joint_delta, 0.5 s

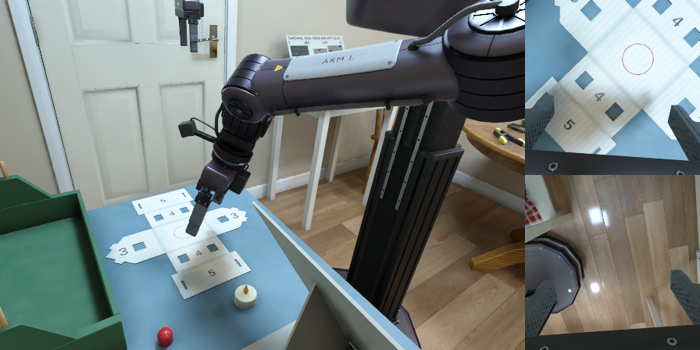R joints -6 112 -12 104 -67 17 106, 376 -506 316, 0 0 -100, 0 -100 0, 110. L joints 52 26 -85 86 -50 -39 89, 483 24 89, 29 -15 -94, -64 -76 -7, 110. Torso joints 857. Base. Camera 628 521 462, -40 -78 -48, -90 43 7

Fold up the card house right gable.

R499499499498501500498500 L585560431459335668628500 B500500500
